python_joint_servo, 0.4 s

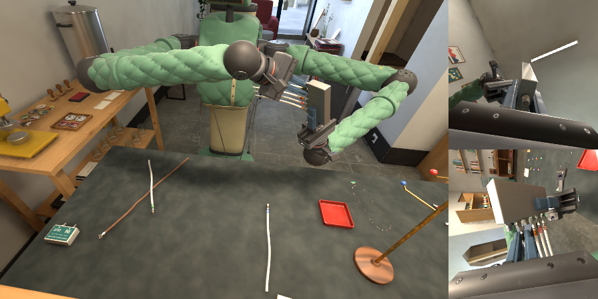R joints 95 18 -78 98 -46 47 37, 639 285 1152, -33 85 -41, 34 -30 -89, 7. L joints 92 69 -108 118 78 84 91, 683 324 1120, 18 -32 93, -59 72 36, 22. Torso joints 523. Camera 1231 133 1407, -75 -8 -65, -14 99 3
right.servo_j([1.663, 0.308, -1.356, 1.718, -0.795, 0.814, 0.647])
right.gripper.move(0.007)
left.servo_j([1.604, 1.197, -1.893, 2.060, 1.369, 1.465, 1.586])
left.gripper.move(0.022)
torso.move(0.523)

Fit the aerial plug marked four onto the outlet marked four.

right.servo_j([1.648, 0.309, -1.343, 1.696, -0.766, 0.876, 0.618])
right.gripper.move(0.000)
left.servo_j([1.604, 1.197, -1.893, 2.060, 1.371, 1.465, 1.585])
left.gripper.move(0.000)
